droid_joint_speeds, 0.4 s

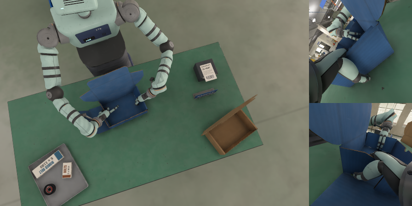R joints 64 33 -43 58 150 -118 -11, 489 -115 19, -58 4 -82, -4 100 8, 44, tips 13 28 105, 18 47 104, 4 123 91. L joints 47 40 -28 91 110 -86 -23, 523 120 22, 2 -13 -99, -12 98 -13, 44, tips 13 -11 105, 18 -68 106, 3 -67 105. Torso joints 194. Base. Camera 856 76 1259, -23 9 -97, 37 93 0

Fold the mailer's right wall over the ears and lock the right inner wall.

[0.01, -0.01, -0.01, -0.03, 0.02, -0.02, 0.00, 0.68, 0.000, 0.000, 0.000, -0.002, -0.020, -0.011, 0.000, 0.000, 0.000, 0.00, 0.00, 0.00, 0.00, 0.00, 0.00, 0.00, 0.46, 0.000, 0.000, 0.000, 0.000, 0.000, 0.000, 0.003, -0.002, 0.003, 0.000, 0.000, 0.000, 0.000]
